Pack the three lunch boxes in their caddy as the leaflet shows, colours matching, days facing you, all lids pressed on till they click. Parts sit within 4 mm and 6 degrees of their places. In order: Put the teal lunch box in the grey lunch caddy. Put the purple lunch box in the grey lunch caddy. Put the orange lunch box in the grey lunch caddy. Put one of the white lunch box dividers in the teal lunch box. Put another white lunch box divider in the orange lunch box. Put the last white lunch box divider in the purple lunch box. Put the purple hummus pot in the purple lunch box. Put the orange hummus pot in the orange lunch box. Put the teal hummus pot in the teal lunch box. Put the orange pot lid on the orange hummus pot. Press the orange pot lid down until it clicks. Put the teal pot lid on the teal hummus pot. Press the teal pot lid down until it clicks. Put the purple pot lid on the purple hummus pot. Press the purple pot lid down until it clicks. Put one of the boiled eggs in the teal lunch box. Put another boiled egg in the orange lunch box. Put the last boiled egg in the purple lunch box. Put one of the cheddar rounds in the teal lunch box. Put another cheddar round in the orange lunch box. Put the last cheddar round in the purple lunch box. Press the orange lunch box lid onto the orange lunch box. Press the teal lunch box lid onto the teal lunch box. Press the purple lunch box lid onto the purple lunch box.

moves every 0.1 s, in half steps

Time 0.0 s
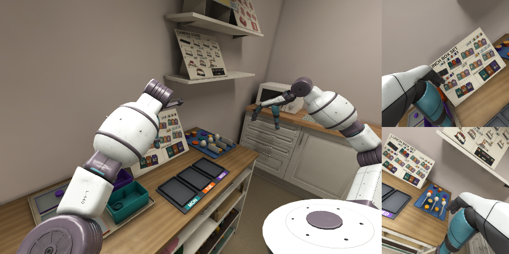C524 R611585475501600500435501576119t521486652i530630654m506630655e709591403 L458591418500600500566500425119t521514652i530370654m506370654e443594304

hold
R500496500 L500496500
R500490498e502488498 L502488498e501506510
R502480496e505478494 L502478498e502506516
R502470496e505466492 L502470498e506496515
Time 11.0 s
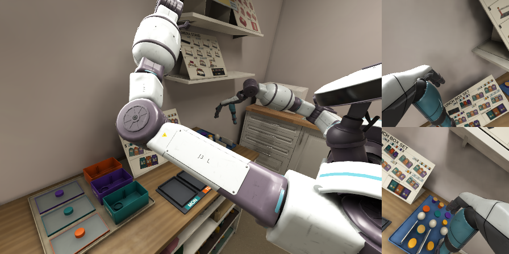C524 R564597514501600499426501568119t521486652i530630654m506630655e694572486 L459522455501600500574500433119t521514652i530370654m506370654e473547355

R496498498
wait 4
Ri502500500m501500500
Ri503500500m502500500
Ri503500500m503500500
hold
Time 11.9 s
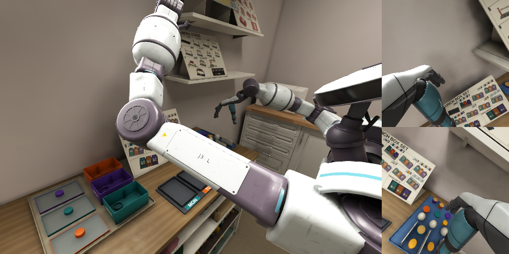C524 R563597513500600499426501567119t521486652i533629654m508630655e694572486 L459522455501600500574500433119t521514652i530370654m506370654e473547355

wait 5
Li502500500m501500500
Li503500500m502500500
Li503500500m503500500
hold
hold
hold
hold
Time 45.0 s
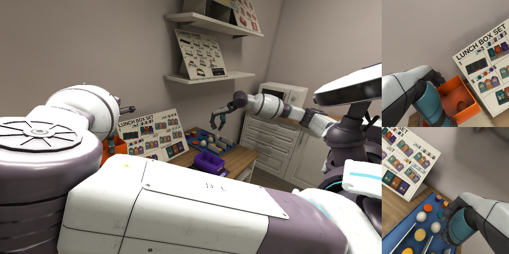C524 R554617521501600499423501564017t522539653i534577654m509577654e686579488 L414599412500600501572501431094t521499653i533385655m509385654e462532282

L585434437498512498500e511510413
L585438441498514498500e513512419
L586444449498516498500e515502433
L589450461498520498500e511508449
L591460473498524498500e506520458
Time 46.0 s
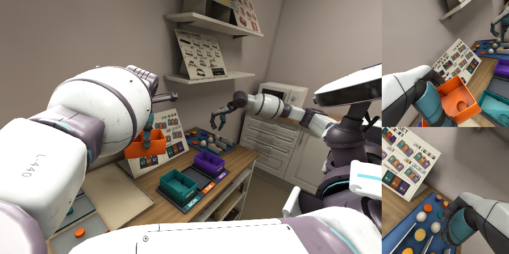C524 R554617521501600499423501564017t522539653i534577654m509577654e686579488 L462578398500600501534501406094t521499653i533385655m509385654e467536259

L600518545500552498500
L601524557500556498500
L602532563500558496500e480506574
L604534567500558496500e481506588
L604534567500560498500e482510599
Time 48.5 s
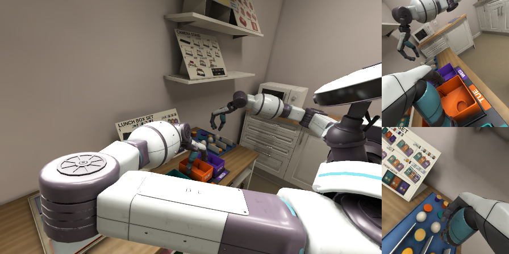C524 R554617521501600499423501564017t522539653i534577654m509577654e686579488 L515633430501600501437501423094t521499653i534385655m509385654e457559308

L500512500
L500512500
L498510500
L500510500
L500510500e500500502
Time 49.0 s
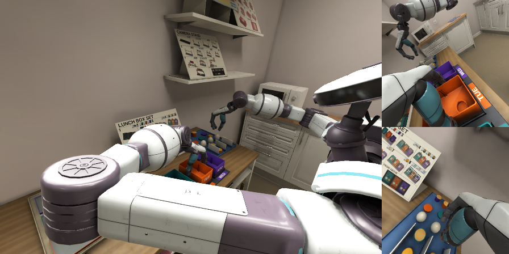C524 R554617521501600499423501564017t522539653i534577654m509577654e686578488 L515636430501600501437501423094t521499653i534385655m509385654e457561308

L500510500e500500502
L500510500e500502500
L500510500e500504500
L500508500e500502500
Le500502502
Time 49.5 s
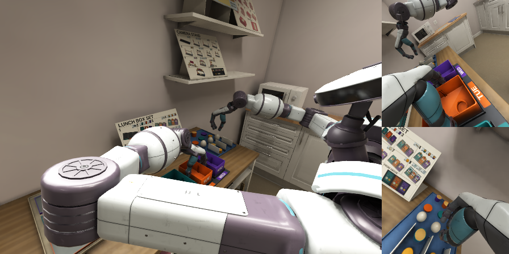C524 R554617521501600500423501564017t522539653i534577654m509577654e686578488 L515638430501600502437502423094t521500653i534385655m509385654e457561308

hold
hold
hold
hold
hold
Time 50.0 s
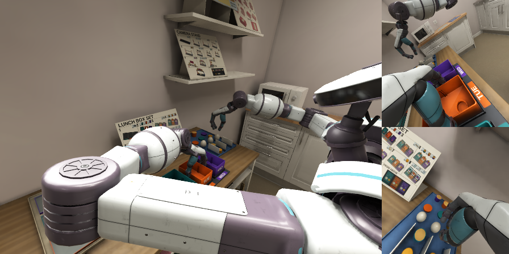C524 R554617521501600499423501564017t522539653i534577654m509577654e686579488 L515639430501600501437502423094t521500653i534385655m509385654e457562308

R500488498500496500500 Lt501485501i500506501m499507500
R499476494500490500500 Lt500498500i500501500m500501500
R495482485500476500500 Lt500501500i500499500m500499500
R492496477500462500500
R491504471500452500500 Lt500500501i500499500m500499500
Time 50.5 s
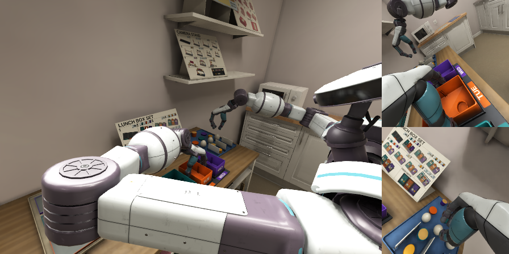C524 R553614517502600500411501546017t522539653i534577654m509577654e687578488 L515639430501600501437502423098t521503653i534384655m509385655e457562308

R492504465500444502500 Li500499500m500498500
R492508463498440502500 Lt500502500i500497500m500495500
R491512467498440500500e485504505 L500498500i500498500
R489518469498440500500 L500476502m500494499
R489522471498440500500 L500452502t501499500m500499500
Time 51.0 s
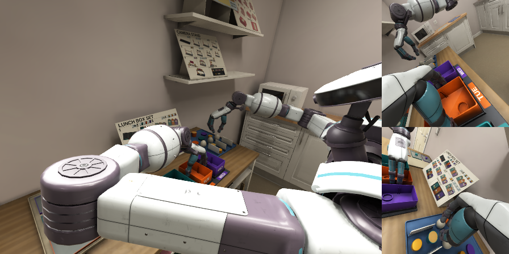C524 R550617508501600501400501493017t522539653i534577654m509577654e685580488 L515635430501600501437501422104t521505653i534381655m509380654e457561308

R493528469498440500500 L494444497500498500500t501495500i499504500m499500500e501472490
R493530469498440500500 L485452490500496500500t500492500i499507500m500501500e500474480
R493530471498440500500 L464464478500488500500t500490500i500509500e498480458
R491528473498442500500 L441472468500480500500t500490500i500510500e499482438
R491528475498448500500 L416476453498472500500t500490500i500510500e500484420
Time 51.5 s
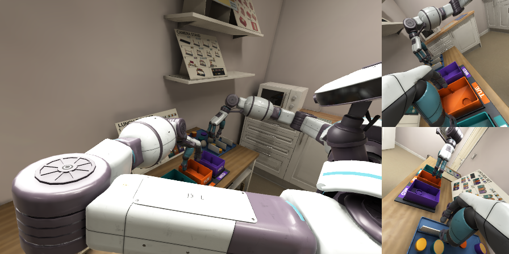C524 R549624501500600501416500446017t522539653i534577654m509577654e675585490 L508625426501600501444501417086t522493653i534392655m509381654e457555299

R492526479500456498500 L399472445498468500500t500490500i500510500e502486402
R495530485500472498500 L392470440500464500500t500490500i500510500e507490398
R499530492498486498500 L390468438500464500500t500491500i500510500e512490403
R500520498498494498500 L390470438500464500500t500492500i500505500e516492409
L392476438498464500500t500499500m500501500e517496415
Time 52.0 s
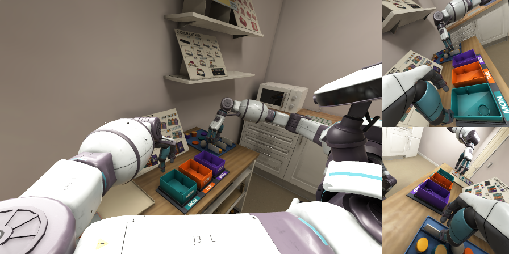C524 R548631498501600500431501428017t522539653i534577654m509577654e669589491 L477617408501600501476502403063t522478653i534407655m509381654e460552273

R500502500 L390482438498464502500t500499499i500504499m500505500e518500423
L388484440498464502500t500502500i500503500m500502500e517506429
L388490440498462502500t500498500i500502500m500504500e519506438
L388492440500462502500m500506500e518506446
R500504500500500500500 L388498438498464502500m500509500e517510450
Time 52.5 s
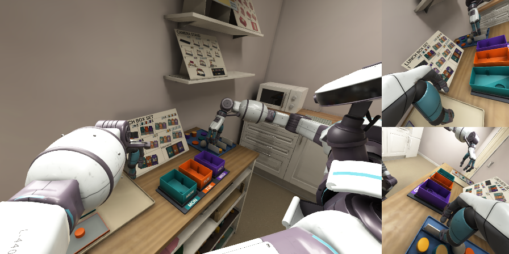C524 R548632498501600500431501428017t522539653i534577654m509577654e669589491 L450614393501600501507501400059t522477653i534410655m509387654e465554254

R500496502 L388496440498464502500t500498500m500510500e517504457
L394504441498466502500t500497500m500510500e514506465
L401500445500468502500m500510500e513504469
L418500455500474502500m500511500
L437506467498480502500t500501500m500506500
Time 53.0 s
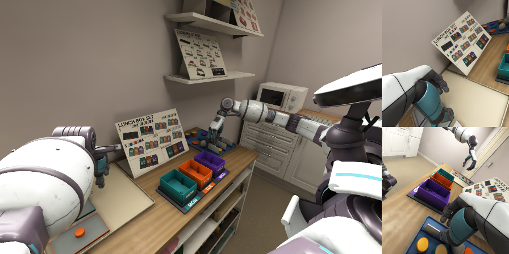C524 R548631498501600500431501428017t522539653i534577654m509577654e669589491 L422614376501600501538500407046t522474653i533410655m509405654e469555245

L460516480498486502500t500492498i500505499m500502499
L479524490t499500500i500500499m500501500
L490518497500498502500t500501500i500499500m500504500
L498506500
hold
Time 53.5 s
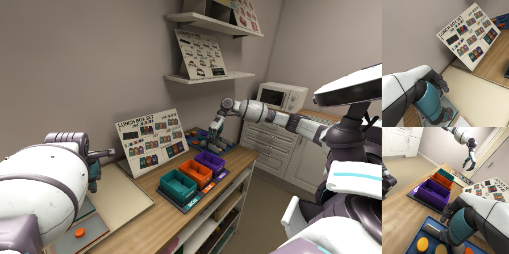C524 R548631498501600500431501428017t522539653i534577654m509577654e669589491 L417617374500600500542500409043t521474653i534410654m509409654e469557245

hold
R502520500
R502538500500498498500
R502544500
R500534500
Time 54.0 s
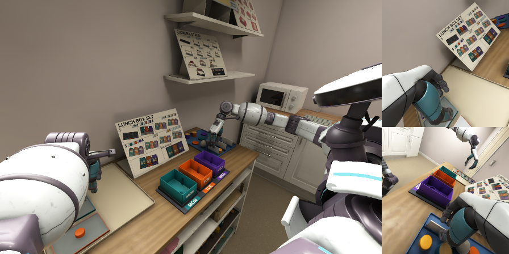C524 R548637498502600500431501427017t522539653i534577654m509577654e669592491 L417617374500600500542500409043t522474653i534410655m509410654e469557244

R502520500
Re502494500 L500500500
hold
Rt500502500i500499500m500499500
Rt500505500i500496500m500496500
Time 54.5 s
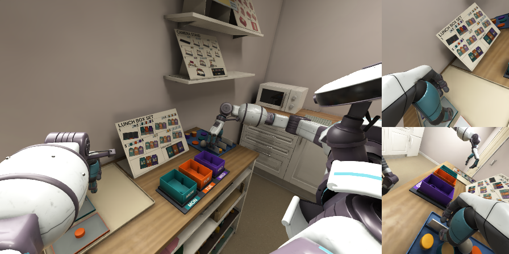C524 R549640498502600500431501427016t522540653i534576654m509576654e669591490 L417617374500600500542500409043t522474653i534410655m509410654e469556245

Rm500496500
Rt499504500i500496500m500495500
Rt499504500i500496500m500495500
Rt500504500i500495500m500495500
Rt500504500i499495500m500495500
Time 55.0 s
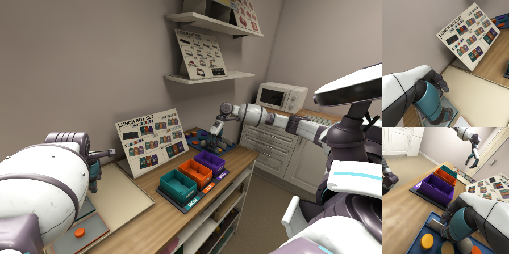C524 R549640498502600500431501427002t521547653i534569655m509569655e669591490 L417617374500600500542500409043t522474653i534410655m509410654e469556245

Rt500505500i499495500m500495500
Rt500503499i499499499m500499499
R500502500t501510496i499497498m500497497
Rt502516494i499494497m499494496
Rt502517494i499492497m499492496
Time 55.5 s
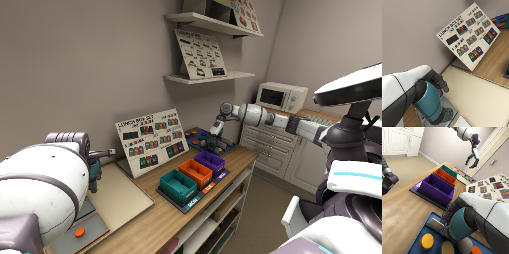C524 R549640498502600500431501427000t521549653i533568654m509568654e669592490 L417617374500600500542500409043t522474653i534410655m509410654e469556245

hold
hold
R500472500
R498444498
R497428494500502500500
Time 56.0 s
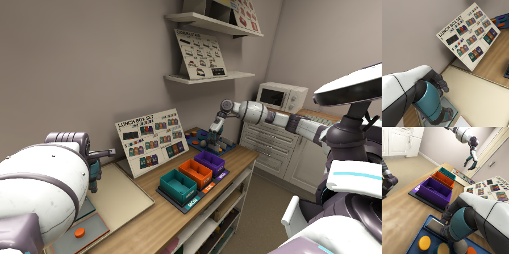C524 R548632498502600500431501427000t521549653i534568654m509567654e669590491 L417617374500600500542500409043t522474653i534410655m509410654e469556245

R491430487500506500500
R483440472500514500500
R471456455500522500500e500478504
R455466431500534500500
R445472412500542500500
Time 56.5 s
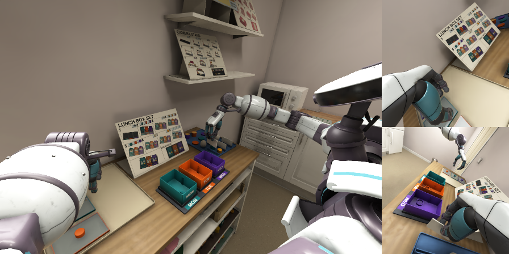C524 R542620488502600501420502440000t521549653i534568654m509567654e668585492 L417617374500600500542500409043t522474653i534410655m509410654e469556245

R438478399500548502500
R434478397500550502500
R433478394500550502500e455488509
R433482392500550502500
R433488392502550502500
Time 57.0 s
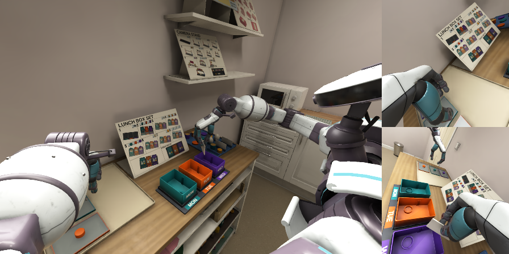C524 R524614458503600500401503486000t521549653i534568654m509567654e657583494 L417617374500600500542500409043t522474653i534410655m509410654e469557245

R433492392502550502500
R433496392500550502500
R431500390500550502500e366504490
R431504390502550500500e351502480
R433508390502548500500e341502467
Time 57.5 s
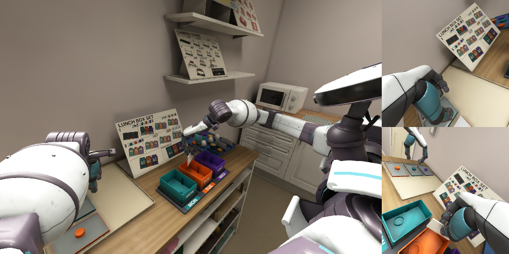C524 R507614430502600499405502532000t521549653i534568654m509567654e625584491 L417617374500600500542500409043t522474653i534410655m509410654e469556245

R436510397502546500500e342504455
R442508405504544500500e351504448
R452508421502536500500e375502447
R464512438502528498500
R478518463502518498500
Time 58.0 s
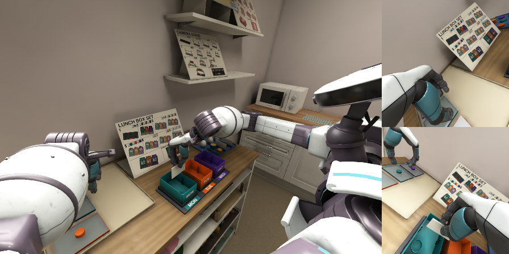C524 R494616409502600500421501562000t521549653i534568654m509567654e591585479 L417617374500600500542500409043t522474653i534410655m509410654e469557245

R488524479502510500500
R495518491
hold
hold
hold
R500502500502500500500
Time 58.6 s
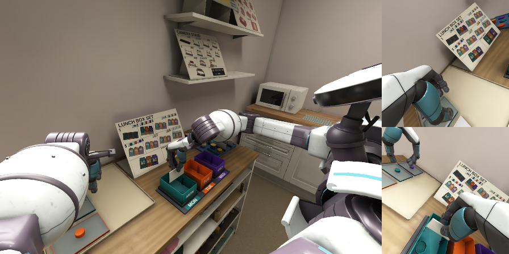C524 R493619407501600501423500564000t521549653i534568654m509567654e587587476 L417617374500600500542500409043t522474653i534410655m509410654e469557245

R498508502508500499500
R496510502512500497500
R496510498513498495500e483482492
R496510496513498493500e479470492
R494508495511500495500e479468492
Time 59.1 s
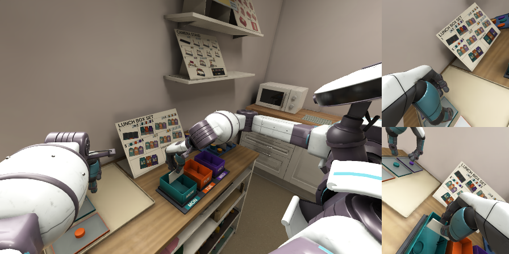C524 R492622408505599511422496563000t521549653i534568654m509567654e583583474 L417617374500600500542500409043t522474653i534410655m509410654e469556245

R495508493504500496500e485472494
R496506496e494480499
R500506500496500502500e508498505
R504506504493500505500e517508510
R505506507491500509500
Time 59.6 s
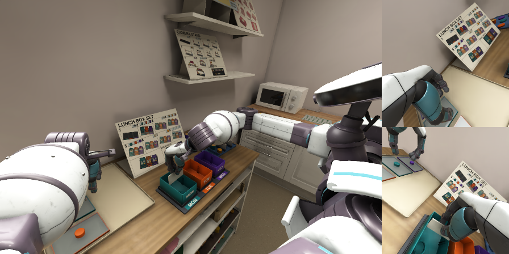C524 R492624407503599510423496563000t521549653i534568654m509567654e582580475 L417617374500600500542500409043t522474653i534410655m509410654e469556245

R507508507489500509500
R507508507489500509500
R505510507491500507500t501515494
R503512506
R502512500498500502500
